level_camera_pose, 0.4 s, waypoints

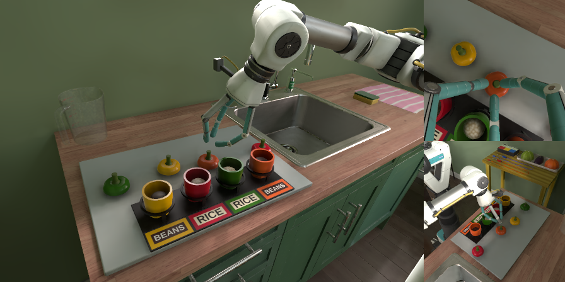R 25 338 552, -36 91 21, 83 21 52, 20, tips 0 -17 199, 14 8 199, -14 8 199. Camera 444, 3 53 85, 100 -6 0
R506584388464591521583521552020t500500500i500500500m500500500

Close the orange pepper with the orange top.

R505587390458588523580524555022t500499501i501500501m499500501
